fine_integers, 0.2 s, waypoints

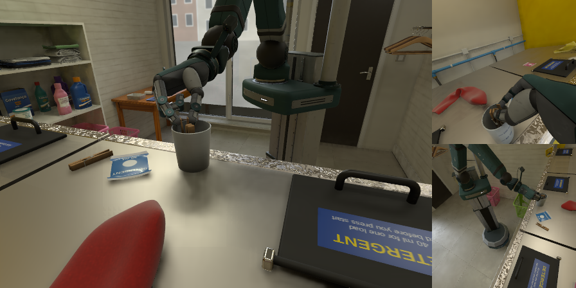R 547 451 1369, 13 83 -54, 99 -14 1, 2, tips 15 33 124, 16 57 125, 6 44 66. Camera 637 801 1489, -35 -84 -42, -92 40 -2
54662,45134,136940,-17506,-15242,-9626,207,1525,3308,12441,1603,5660,12515,644,4369,6635

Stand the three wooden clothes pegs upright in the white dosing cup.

54687,45114,136970,-17515,-15238,-9635,38,1525,3608,12342,1603,5460,12415,641,4371,6651
